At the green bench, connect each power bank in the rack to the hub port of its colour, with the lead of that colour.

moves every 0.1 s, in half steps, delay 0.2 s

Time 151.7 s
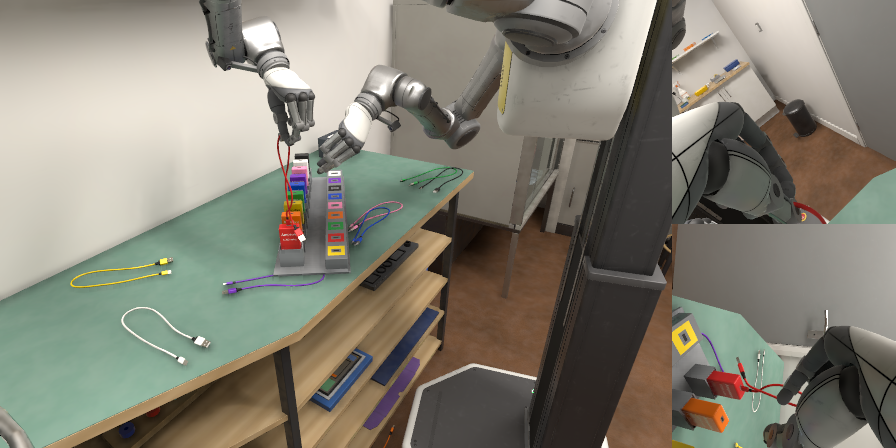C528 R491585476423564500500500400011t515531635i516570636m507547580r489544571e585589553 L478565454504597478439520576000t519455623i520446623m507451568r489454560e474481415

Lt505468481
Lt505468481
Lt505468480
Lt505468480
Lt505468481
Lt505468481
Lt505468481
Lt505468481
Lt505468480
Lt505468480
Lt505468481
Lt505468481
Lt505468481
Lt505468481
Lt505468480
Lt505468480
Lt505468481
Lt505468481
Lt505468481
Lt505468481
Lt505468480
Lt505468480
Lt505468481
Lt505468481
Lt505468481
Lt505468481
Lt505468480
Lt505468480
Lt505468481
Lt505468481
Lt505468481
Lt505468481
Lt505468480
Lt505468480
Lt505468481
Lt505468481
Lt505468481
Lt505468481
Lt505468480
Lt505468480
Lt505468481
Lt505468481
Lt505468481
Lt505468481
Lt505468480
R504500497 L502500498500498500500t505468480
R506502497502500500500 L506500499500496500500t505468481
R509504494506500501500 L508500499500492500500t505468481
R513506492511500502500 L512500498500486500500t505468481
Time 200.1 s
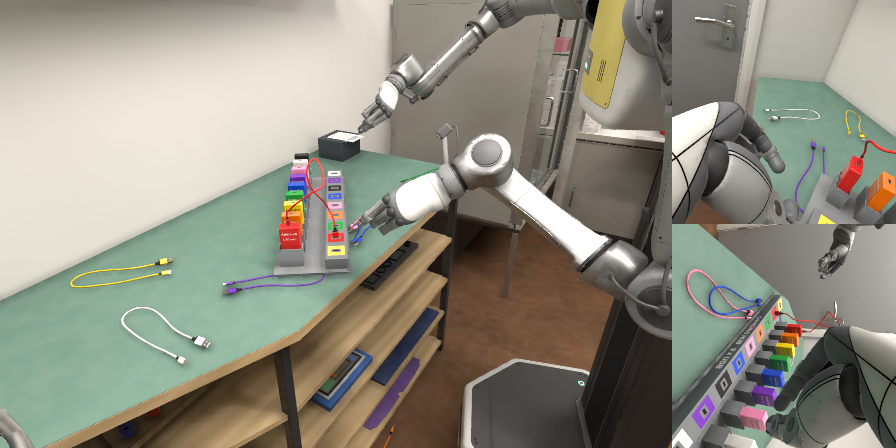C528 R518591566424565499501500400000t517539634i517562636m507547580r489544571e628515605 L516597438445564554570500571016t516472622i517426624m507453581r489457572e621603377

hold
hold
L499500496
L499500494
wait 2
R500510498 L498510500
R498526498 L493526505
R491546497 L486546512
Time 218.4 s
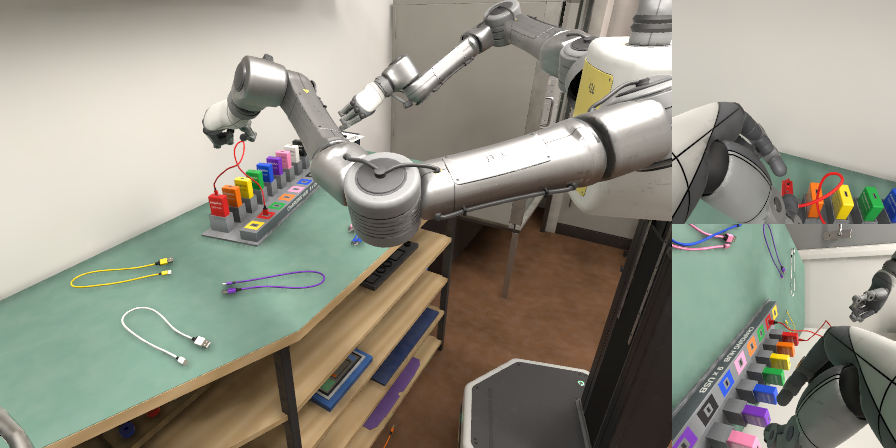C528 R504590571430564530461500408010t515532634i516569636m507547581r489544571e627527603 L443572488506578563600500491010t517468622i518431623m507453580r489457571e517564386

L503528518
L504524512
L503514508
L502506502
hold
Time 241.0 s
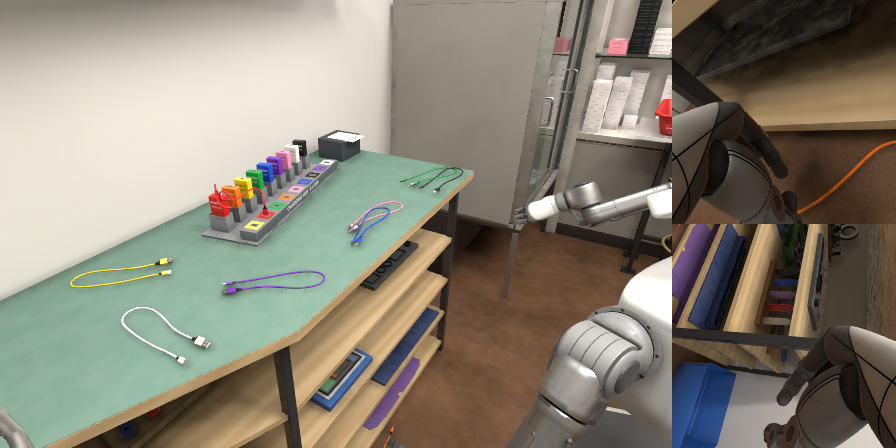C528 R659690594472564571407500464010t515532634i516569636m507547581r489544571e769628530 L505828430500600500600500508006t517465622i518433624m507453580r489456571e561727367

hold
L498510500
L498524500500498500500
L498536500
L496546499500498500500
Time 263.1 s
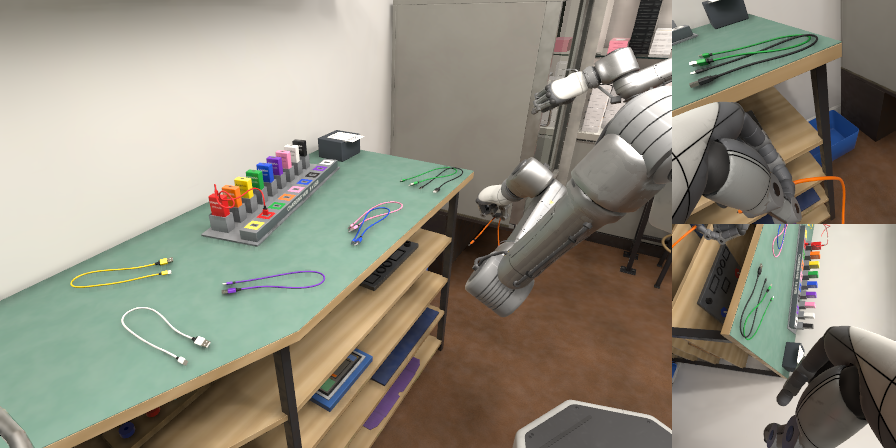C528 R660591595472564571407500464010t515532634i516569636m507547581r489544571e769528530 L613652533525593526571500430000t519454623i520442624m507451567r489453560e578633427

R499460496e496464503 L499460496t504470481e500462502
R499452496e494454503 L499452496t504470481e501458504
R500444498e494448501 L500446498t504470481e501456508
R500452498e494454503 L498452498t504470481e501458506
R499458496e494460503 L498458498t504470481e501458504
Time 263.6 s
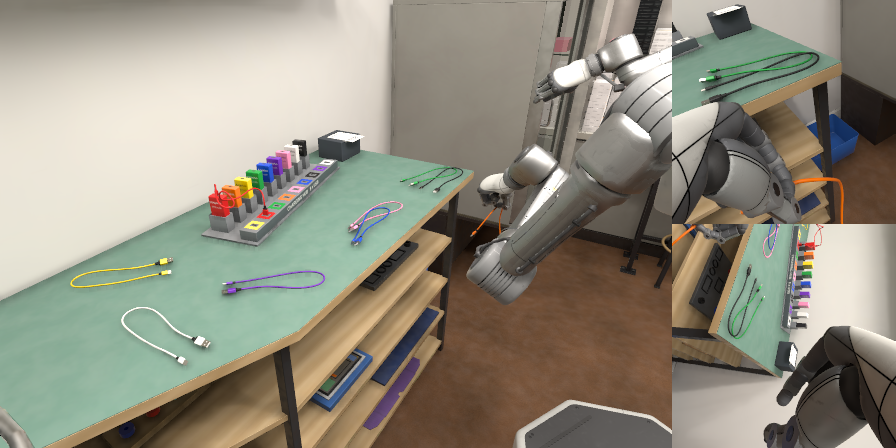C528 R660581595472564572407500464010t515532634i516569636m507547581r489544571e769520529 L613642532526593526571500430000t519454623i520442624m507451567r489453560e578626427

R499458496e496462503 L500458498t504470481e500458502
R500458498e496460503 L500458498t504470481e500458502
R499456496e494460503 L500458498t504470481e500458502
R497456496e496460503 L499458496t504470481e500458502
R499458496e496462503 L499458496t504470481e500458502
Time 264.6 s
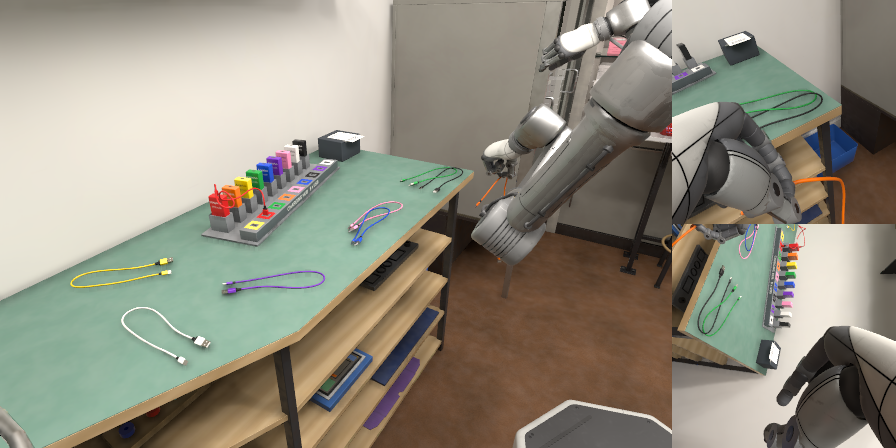C528 R660558595472564572407500464010t515532634i516569636m507547581r489544571e769496529 L613619532525593526571500430000t519454623i520442624m507451567r489453560e578603428

R499468496e497472505 L499470496t504470481e502460498
R497480496 L499482496t504470481e500472498
Lt504470481
Lt504470481
L500496498t504470481
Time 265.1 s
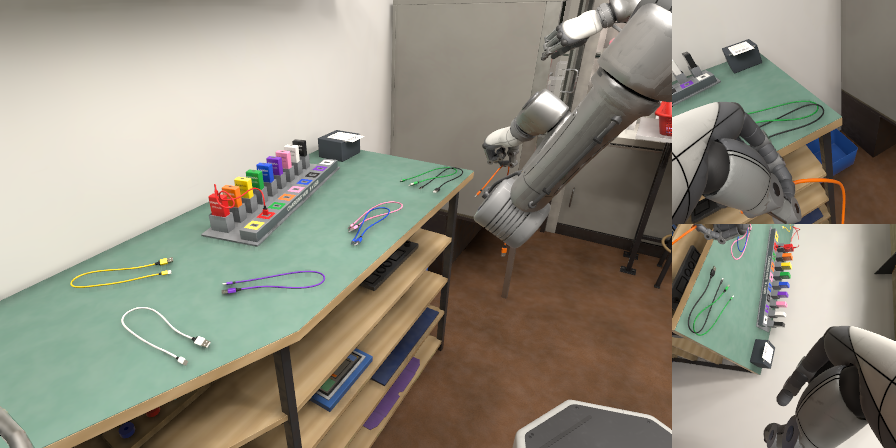C528 R660551595472564571407500464010t515532634i516569636m507547581r489544571e769488530 L613612532525593526571500430000t519454623i520442624m507451567r489453560e578593427

Lt504470481
Lt504470481
Lt504470481
Lt504470481
Lt504470481
L498492498t504470481
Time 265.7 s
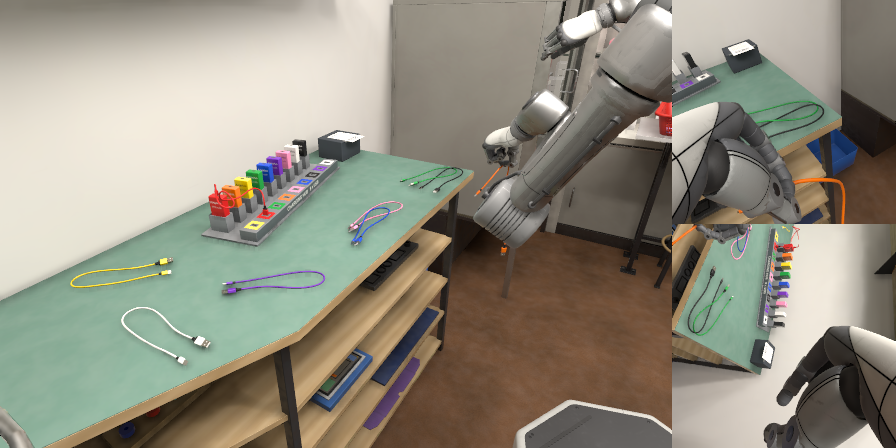C528 R660551595472564571407500464010t515532634i516569636m507547581r489544571e769488530 L613611532525593526571500430000t519454623i520442624m507451567r489453560e578593427

L496482499502500498500t504470481
L494470499503502495500t504470481
L490460500503502495500t504470481
L486446500505504495500t504470481
L482434501507504493500t504470481e476484514
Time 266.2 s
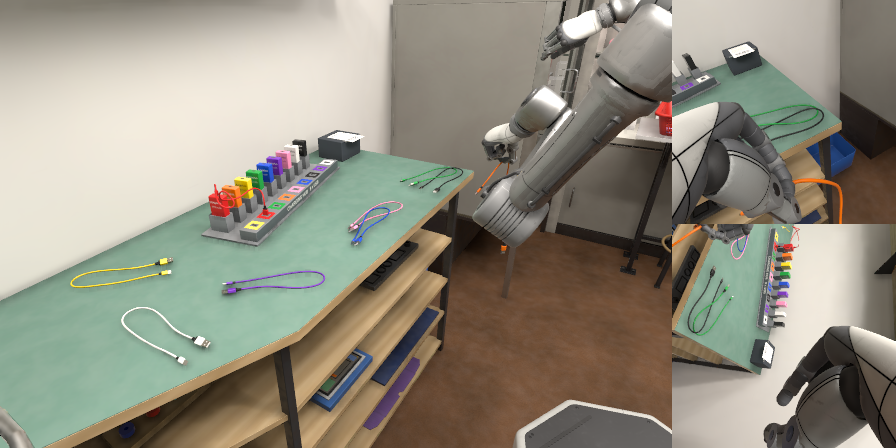C528 R659551595472564571407500464010t515532634i516569636m507547581r489544571e769488530 L612608533527592527571500429000t519454623i520442624m507451567r489453560e577592427

L478420504507504491500t504470481e471478519
L474408504509506490500t504470481e471476523
L474400504510508488500t504470481e472474525
L474396504510506488500t504470481e470472529
L472394505510506488500t504469481e471468531
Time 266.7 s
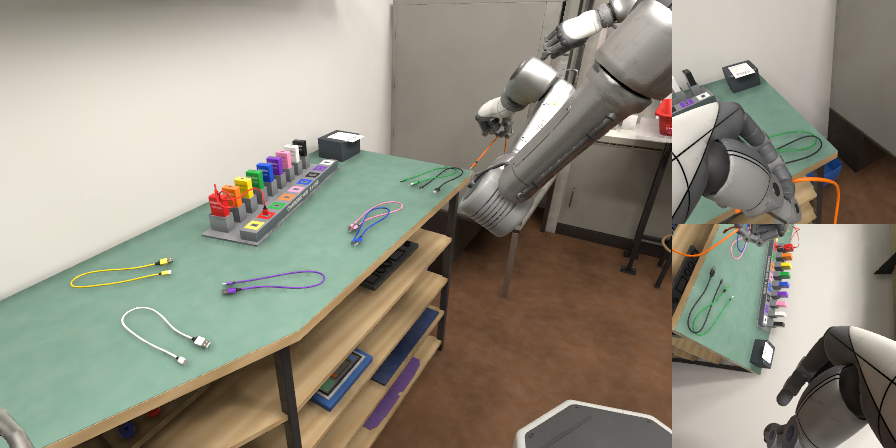C528 R659550595472564571407500464010t515532634i516569636m507547581r489544571e769488530 L608589534535588531568499426000t519454623i520442624m507451567r489453560e571588431

L472394505510506488500t504469481e473466533
L468402505509506490500t504470481e473464531
L462410504507506493500t504470481e468462530
L452422504505504495500t504470481e465460524
L442434505502504498500t504470481
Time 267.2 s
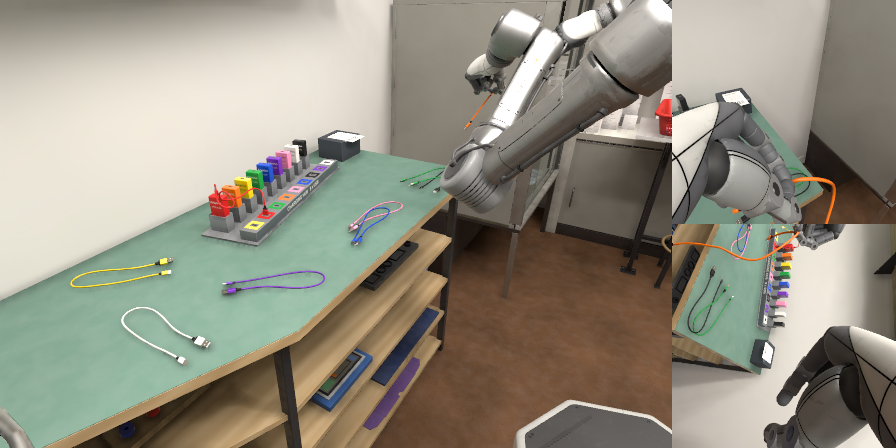C528 R659550595472564571407500464010t515532634i516569636m507547581r489544571e769488530 L600561537546581537563499422000t519454623i519442625m507451567r489453560e563579439

L432448507498504502500t504470481
L424462506497502507500t504470481
L414476506495500509500t504470481
L404488508492498511500t504470481
L398496507490498514500t504470481
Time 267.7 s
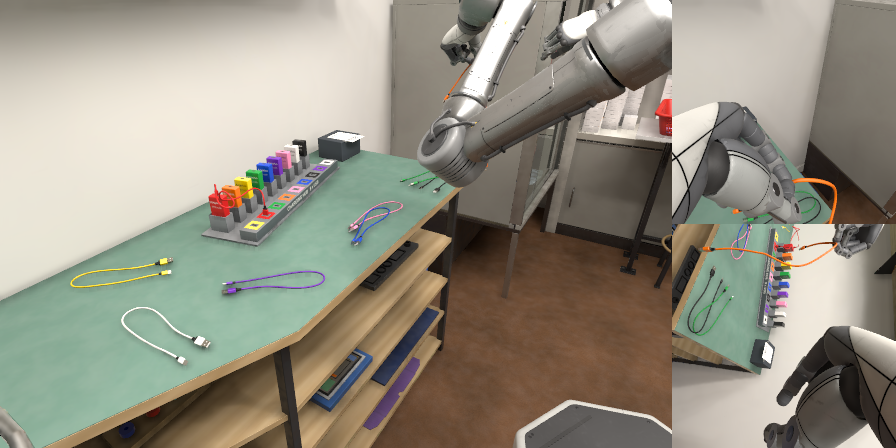C528 R659550595472564571407500464010t515532634i516569636m507547581r489544571e769488530 L584544539547581535560499420000t519454623i519442625m507451567r489453560e552568443

L396500507488500516500t504470481
L396502507488498516500t504470481
L396502507489498518500t504470481
L396504507489498518500t504470481
L396504507488498516500t504470481
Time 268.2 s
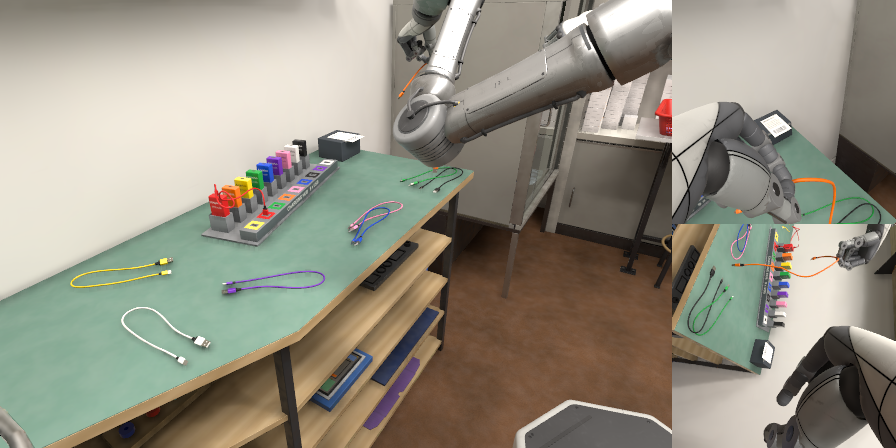C528 R659550595472564571407500464010t515532634i516569636m507547581r489544571e769488529 L559544542538589527560499420000t519454623i519442625m507451567r489453560e541556441

L396504507488498516500t504470481
L397504505489498518500t504470481
L405508499490498516500t504470481
L410516493492498513500t504470481
L418526483492496513500t504470481
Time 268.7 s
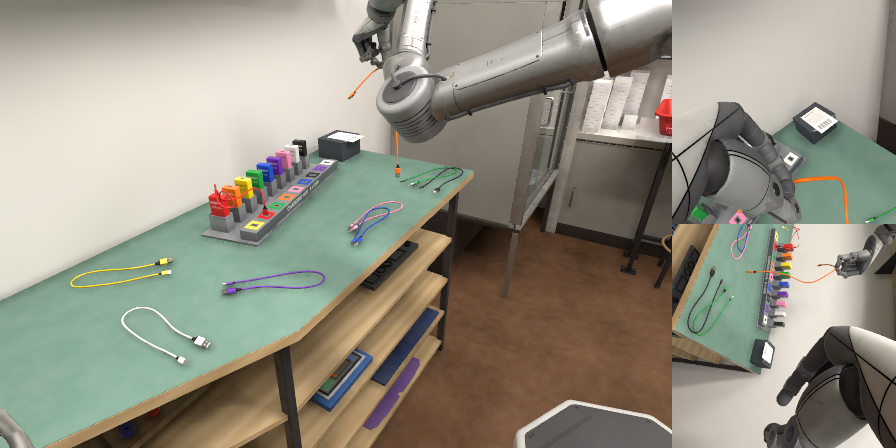C528 R659550595472564572407500464010t515532634i516569636m507547581r489544571e769488529 L526546545522596515561499421000t519454623i520442624m507451567r489453560e534544441

L426534472494494511500t504470481
L435542460495494509500t504470481
L443550451495494507500t504470481
L452558441497494505500t504470481e487522447
L458566432499492504500t504470481
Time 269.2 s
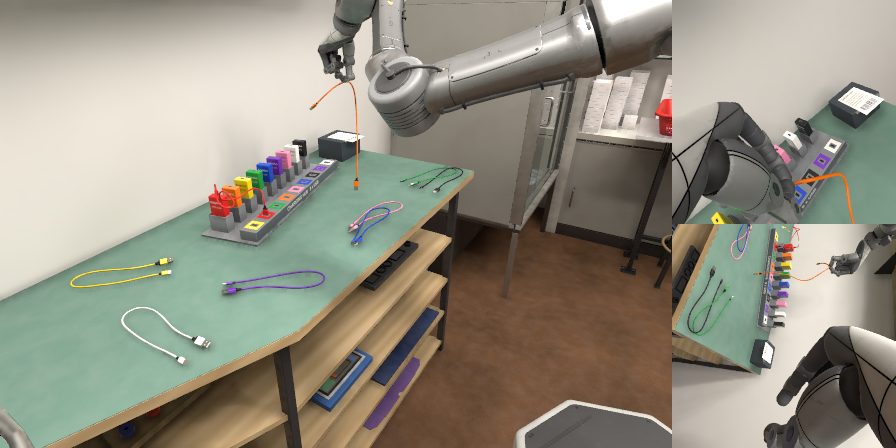C528 R659550595472564571407500464010t515532634i516569636m507547581r489544571e769488529 L505552540512599509564499423000t519454623i520442624m507451567r489453560e530542436

L464568427500492502500t504470481
L465570425500492502500t504470481
R502498498 L466568429498492502500t504470481
L468570430498492500500t504470481
L469568434498492500500t504470481
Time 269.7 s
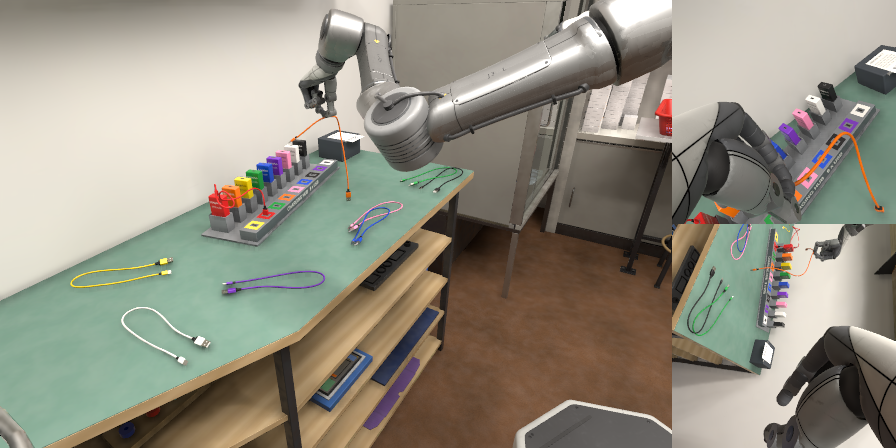C528 R659550594472564571407500464010t515532634i516569636m507547581r489544571e769488529 L491572521508599508569500428000t519454623i520442624m507451567r489453560e527551417

L472568438498492500500t504470481
L476566443498494500500t504470481
L477566447498494502500t504470481
L480564451498492502500t504470481
L482564454500492500500t504470481
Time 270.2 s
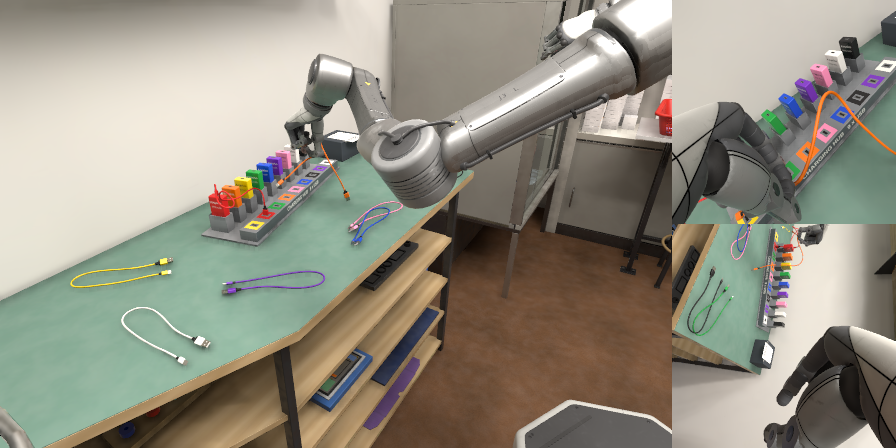C528 R659550595472564571407500464010t515532634i516569636m507547581r489544571e769488529 L483591504507600507574499433000t519454623i520442624m507451567r489453560e529559401

L483562458500494500500t504470481
L485562460498494502500t504470481
L485562460498494502500t504470481
L485562460500494502500t504470481
L486560462500492502500t504470481
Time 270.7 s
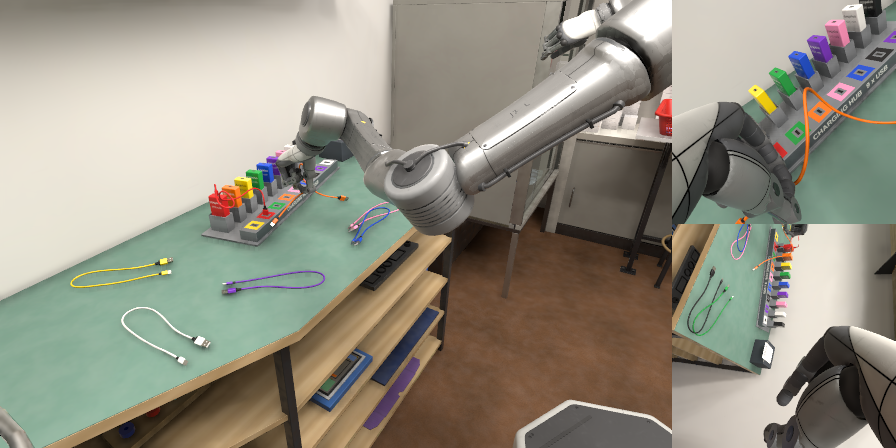C528 R659550595472564571407500464010t515532634i516569636m507547581r489544571e769488530 L477609492506600506578499438000t519454623i520442624m507451567r489453560e534565393

L488560463498492502500t504470481
L488554465498494502500t504470481
L489546469500496500500t504470481e507510495
L492536475500496500500t504470481e506506497
L494530479498496502500t504470481
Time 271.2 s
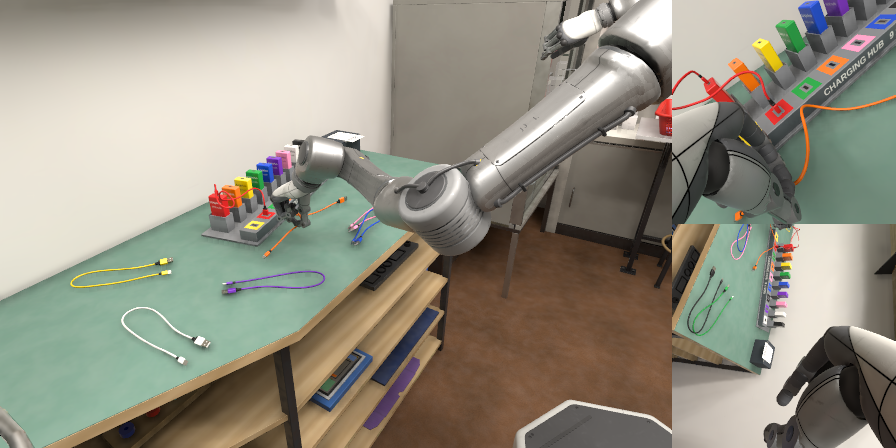C528 R659550595472564571407500464010t515532634i516569636m507547581r489544571e769488530 L473626482504600506582500443000t519454623i520442624m507451567r489453560e538571389

L495522485t504470481
L496514490500498500500t504470481
L499506494t503476486i506524482m500501502r500501502
Lt500495495i502507493m500502504r500503506
Lt498514499i499489498m500501509r500501507
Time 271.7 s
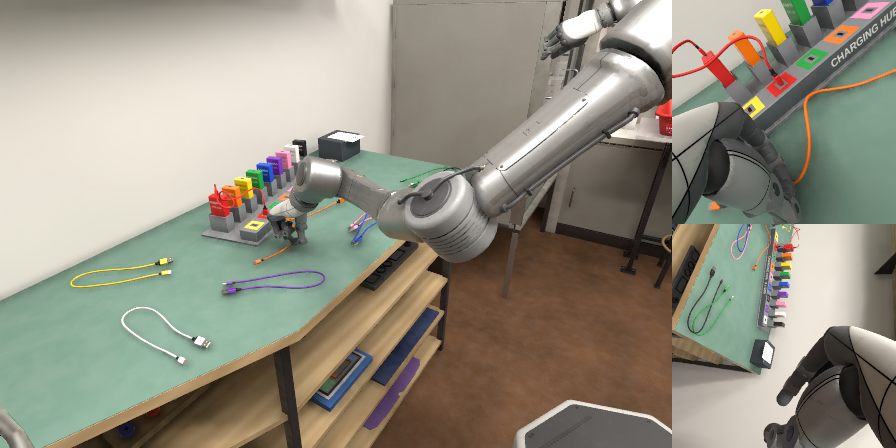C528 R659550595472564572407500464010t515532634i516569636m507547581r489544571e769488530 L471635477504600505583499445000t519454623i520442624m507451567r489453560e540573387

Lt497518500i498483500m500501506r500502509
Lt497519501i497482502
Lt498509501i498492501m500500505
Lt500502500
Lt500501500i500499500
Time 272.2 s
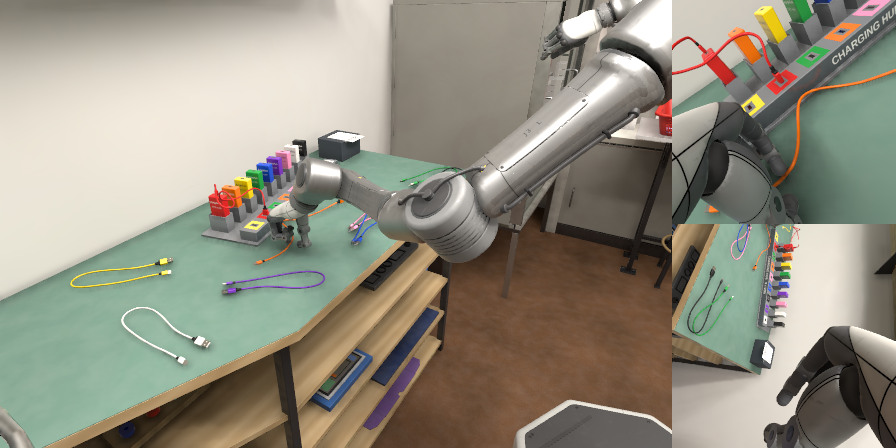C528 R659550595472564571407500464010t515532634i516569636m507547581r489544571e769488530 L471635477504600505584499445010t517468622i518430623m507453575r489456569e540573387

Lt499504500i499496500
Lt499508500i499493500
Lt498510503i499491503
Li499492504
hold
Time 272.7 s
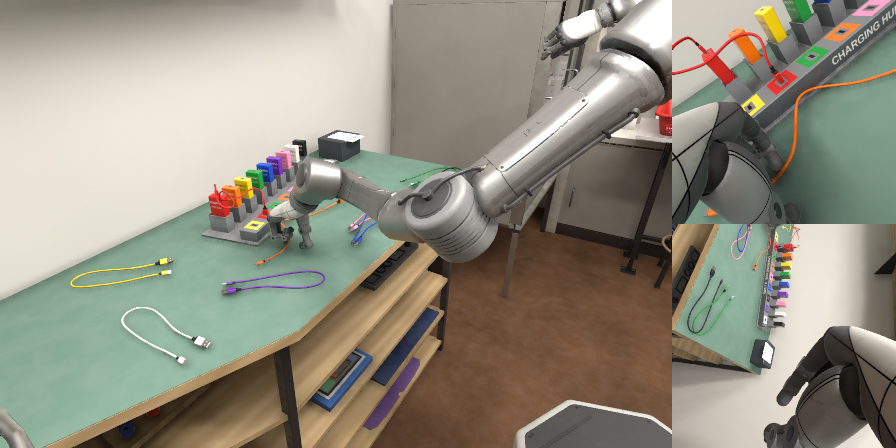C528 R659550595472564572407500464010t515532634i516569636m507547581r489544571e769488530 L471635477504600505584499445024t515477622i517421624m507453580r489456571e540573387

Lt499502502
L502486498
L502468498
L500448498
L502430500
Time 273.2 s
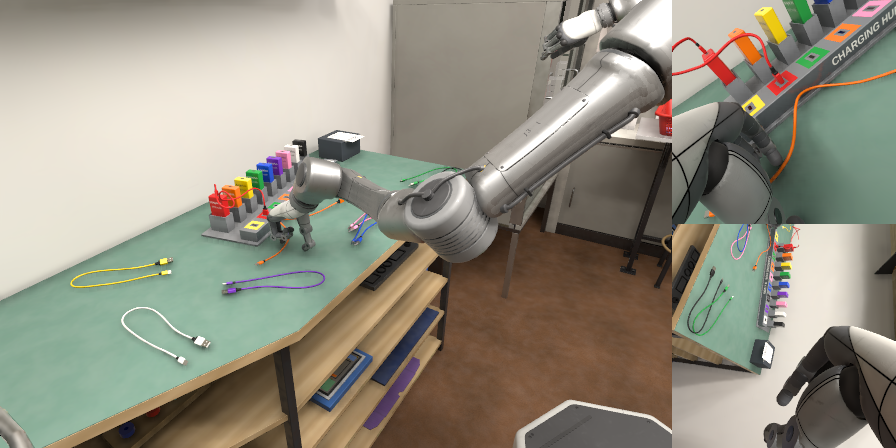C528 R659550595472564571407500464010t515532634i516569636m507547581r489544571e769488530 L471635477504600505584499445035t514484626i516413628m507453580r489456571e540573387

L502432498
L502448498
L502470498
hold
hold
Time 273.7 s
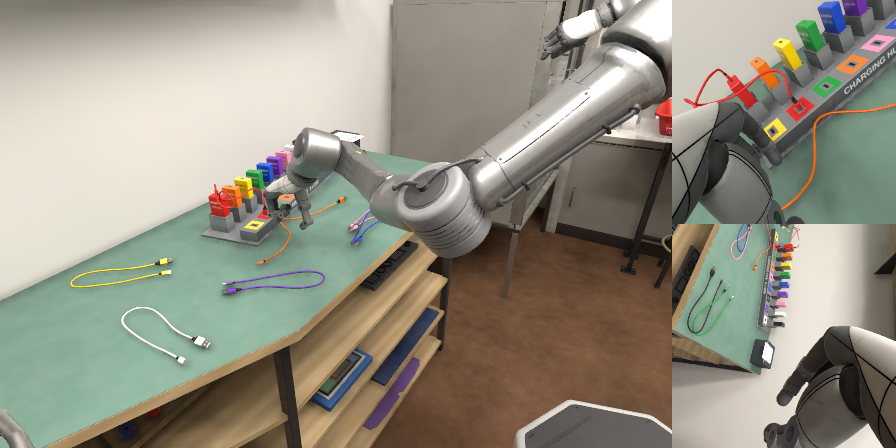C528 R659550594472564572407500464010t515532634i516569636m507547581r489544571e769488530 L471618477504600505584500445036t513485627i516413628m507453580r489456571e536567384

L500498500
hold
L504494497t501498497i501502498
L507484495t501494496i501506496
L515472493t502491496i501509496
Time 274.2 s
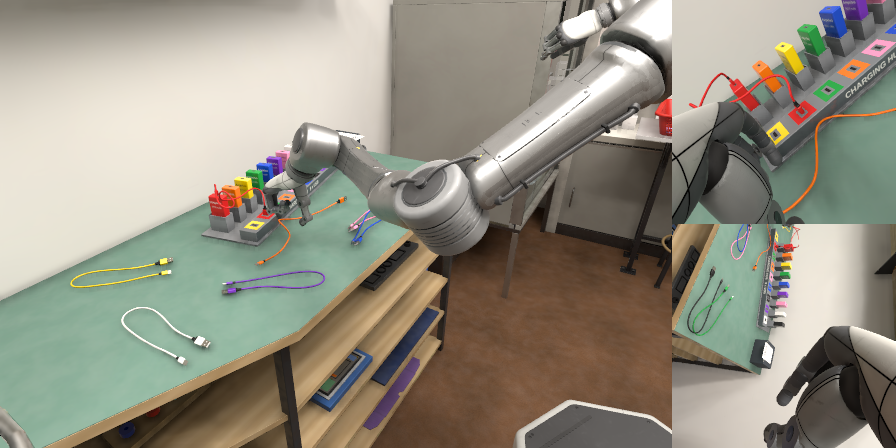C528 R659550595472564571407500464010t515532634i516569636m507547581r489544571e769488530 L471617477504600505584499445036t513485627i516413628m507453580r489456571e536567384

L531460489t502491498i501510498
L546452486i501510499
L564448485i501510500e500490465
L580448483t500497500i500505500
L588454481t501495500i501504500
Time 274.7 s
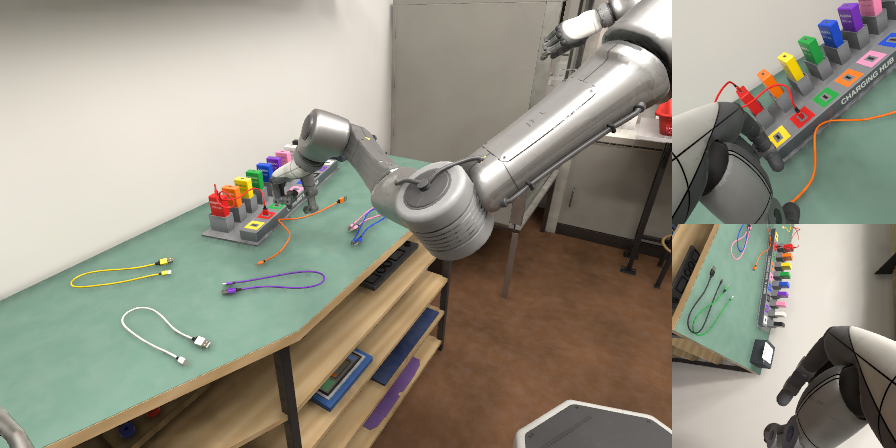C528 R659550595472564571407500464010t515532634i516569636m507547581r489544571e769488530 L477609475504600505584500445019t516474622i517426623m507453580r489456571e536566378

L592460483
L597462484t501495500i500502500
L597462484t500499500
L597462484t501494499i501506498m500500499r500500499
L592464483t500498500i500501500m499500500r500501500
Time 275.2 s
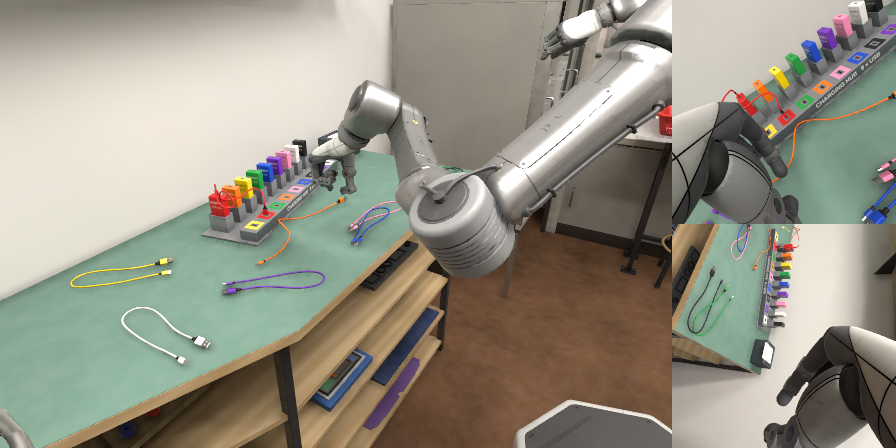C528 R659550594472564571407500464010t515532634i516569636m507547581r489544571e769488530 L498598471503600506584500445010t516469622i519432623m507453580r489456571e539566368

L583468484t500496499i500503499r500500499
L569472489t500501500i499497501m500500501r500500501
L549482492
L531490493t500501501
L513494496
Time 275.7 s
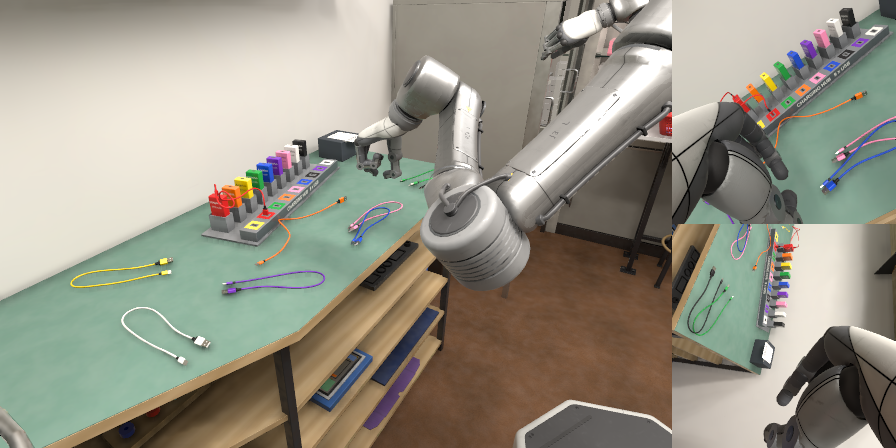C528 R659550595472564571407500464010t515532634i516569636m507547581r489544571e769488530 L524588466503600506584500445004t517464621i519435623m507453580r489457571e542568365

hold
hold
hold
hold
hold
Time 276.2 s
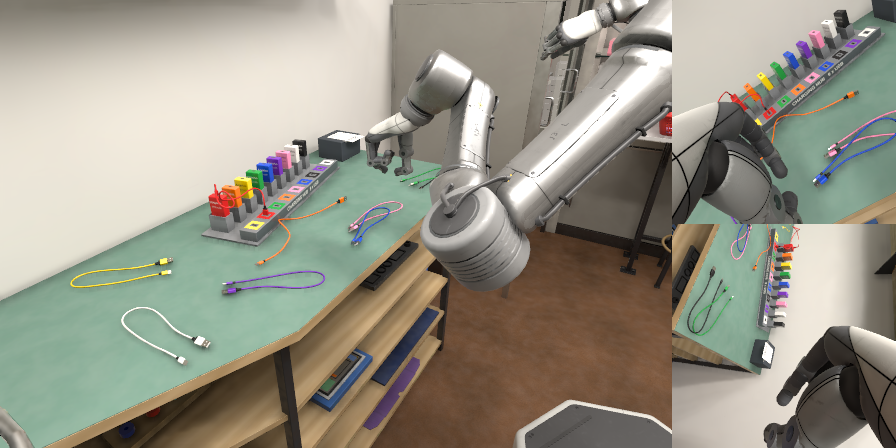C528 R659550595472564571407500464010t515532634i516569636m507547581r489544571e769488530 L527587466504600505584499445006t517465622i518433624m507453580r489457572e542569366

L504500497
hold
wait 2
B503502503
B509507509
B518513516
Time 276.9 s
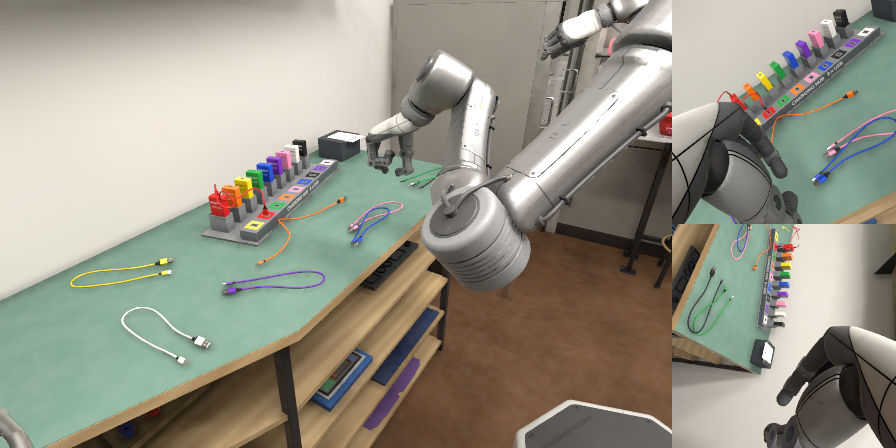C528 R659550595472564571407500464010t515532634i516569636m507547581r489544571e769488530 L528587466504600505584499445006t517465622i518433624m507453580r489457572e542569366

L492504501500500500500 B527519524
B535525531
B541530536
L497500496 B546534541
B549537545
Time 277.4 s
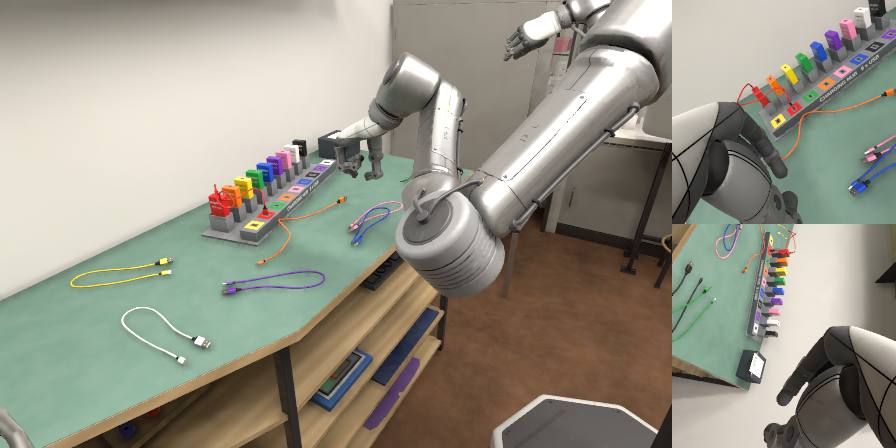C528 R628551600466564569410500456010t515532634i516569636m507547581r489544571e746488543 L508587460503600505588500453006t517465622i518433624m507453580r489457572e532569363

B551540547
B552540548
B551539548
B550538546
B547535542
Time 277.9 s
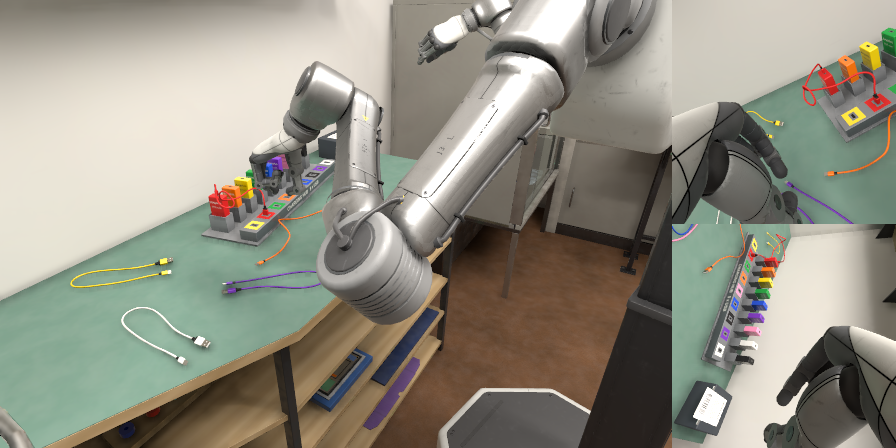C528 R561551602455564562419500441010t515532634i516569636m507547581r489544571e690488566 L468587443502600506595500469006t517465622i518433624m507453580r489457572e510569352

B542531538
B537527534
B530522527
B522516519
B513510512
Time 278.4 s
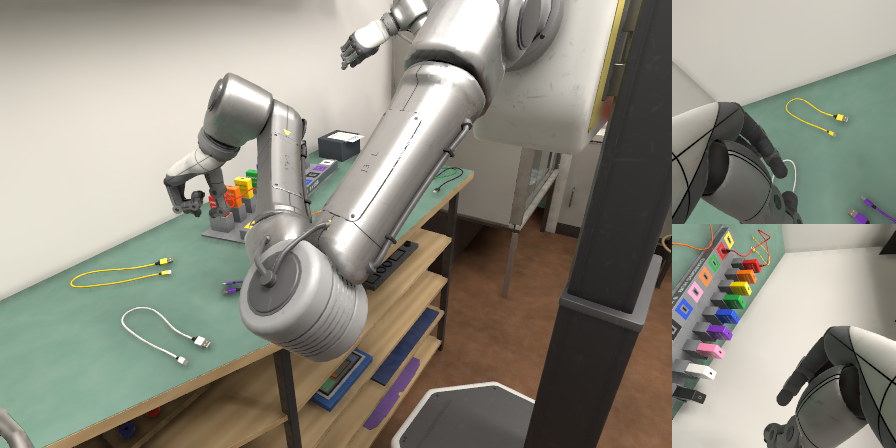C528 R510550595447564555428500430010t515532634i516569636m507547581r489544571e637488579 L439587425502600506598499482006t517465622i518433624m507453580r489457572e492569339

hold
L508494501
hold
hold
hold
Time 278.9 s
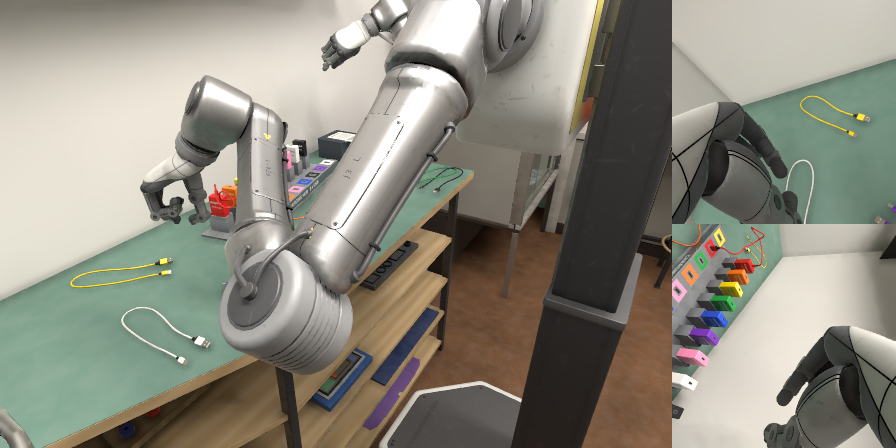C528 R496550592444564553431500427010t515532634i516569636m507547581r489544571e623487580 L433586419501600506599500486006t517465622i518433624m507453580r489457572e488569335

hold
hold
hold
hold
hold
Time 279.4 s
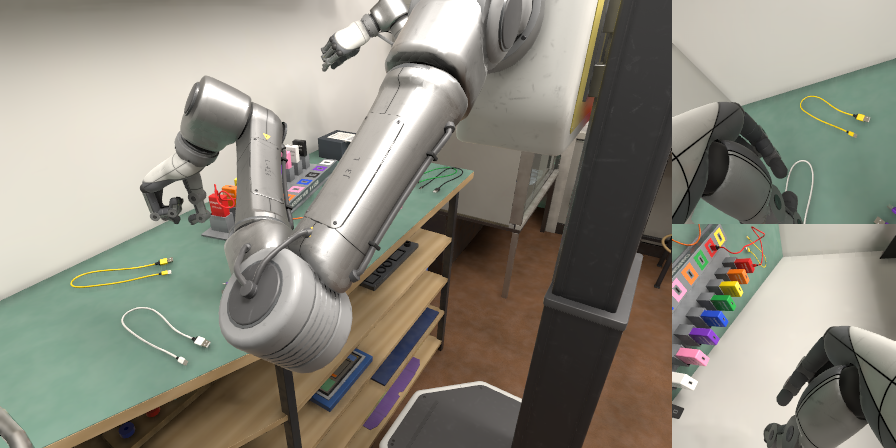C528 R496550592444564553431500427010t515532634i516569636m507547581r489544571e623488581 L432587419501600506599500486006t517465622i518433624m507453580r489457572e488569335

R500500498
R492502491502498500500
R478508475504496499500
R460518452506492499500
R442528428508488497500e437542512
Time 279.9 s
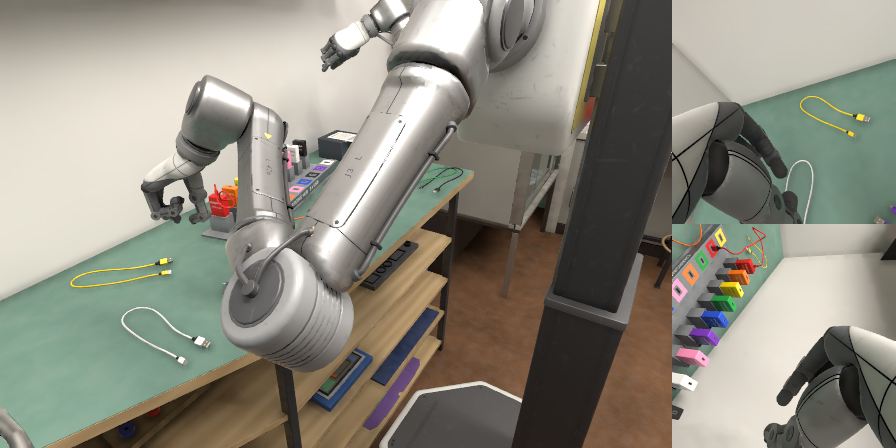C528 R495551591444564553432501427010t515532634i516569636m507547581r489544571e622488581 L432587420501600506599500486006t517465622i518433624m507453580r489457572e488569335

R428534404508486497500e423566513
R424538385508484499500e418582509
R426536368506484501500e409598499
R432532357504484501500e409612489
R444522355500486502500e417622477
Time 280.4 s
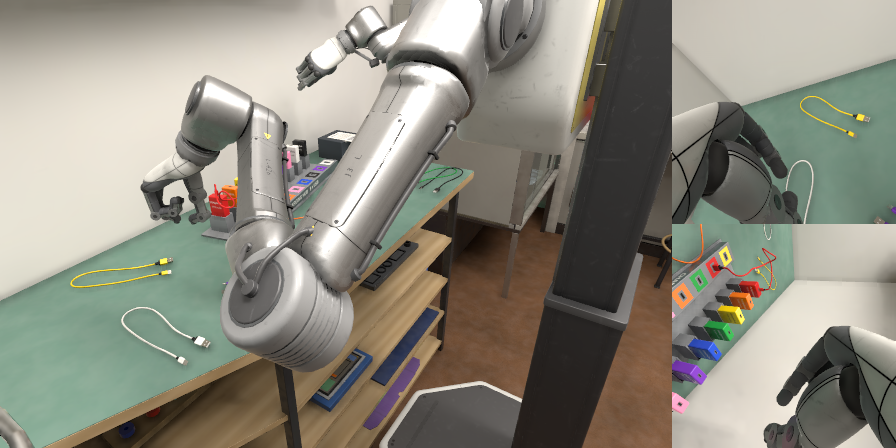C528 R476560567439562550442507419010t515532634i516569636m507547581r489544571e605502584 L432587419501600506599500486006t517465622i518433624m507453580r489457572e488569335

R455516361498488502500e423630464
R467508374496490503500e433628452
R480500390492494503500e446622444
R490494413492496503500e458608442
R497494434492498501500e469592444
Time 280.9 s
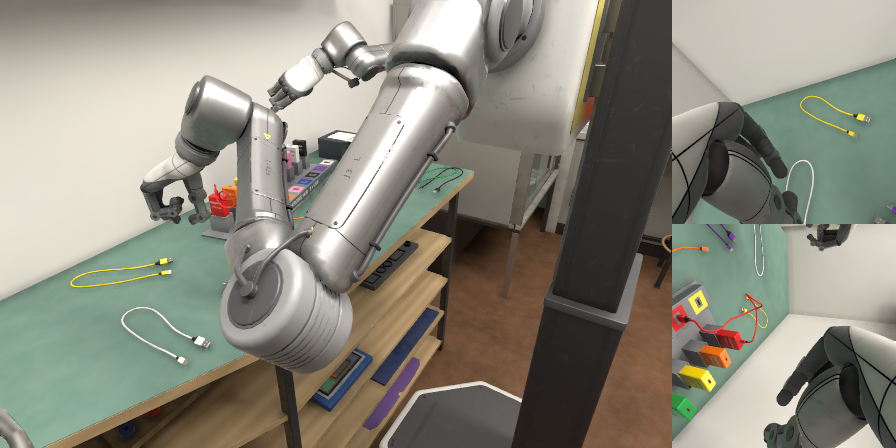C528 R461565529433562541451506413010t515532634i516569636m507547581r489544571e583535576 L432587419501600506599500486006t517465622i518433624m507453580r489457572e488569335

R501494455494498499500e478570451
R503494471496500501500e486550462
R503496483496500501500e492528479
Re497510492
hold
